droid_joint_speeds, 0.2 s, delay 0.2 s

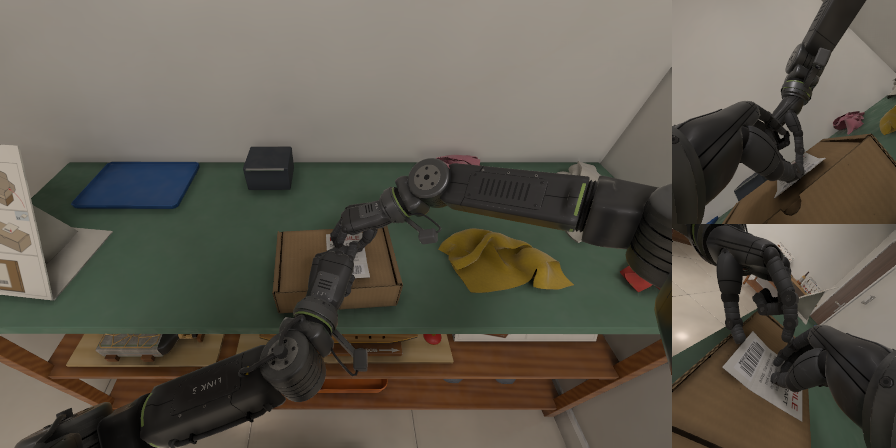R joints 88 36 -105 89 136 -41 -67, 509 -24 89, -1 24 -97, -4 97 24, 7, tips 13 30 105, 20 50 105, 5 50 105, -8 33 56, -18 33 50. L joints 22 27 -66 126 -47 -56 75, 456 -31 117, 74 -33 -58, -57 14 -81, 31, tips 13 -10 104, 13 -69 105, 5 -36 62, -9 -34 55, -18 -32 50. Torso joints 656. Base. Head 0 46. Camera 132 -1 548, 70 0 -72, 0 -100 0

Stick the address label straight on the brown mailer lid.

[0.20, 0.18, -0.13, 0.44, -0.08, 0.18, 0.23, 0.79, -0.001, 0.011, -0.005, 0.000, 0.000, 0.000, 0.000, 0.000, 0.000, 0.000, 0.000, 0.000, 0.000, 0.000, 0.000, 0.36, 0.76, 0.30, 0.42, 1.14, -0.20, -0.24, 0.62, 0.000, 0.000, 0.000, 0.000, 0.000, 0.000, 0.000, 0.000, 0.000, 0.000, 0.000, 0.000, 0.000, 0.000, 0.000, 0.001, 0.000, 0.000, 0.00, 0.00, 0.00]
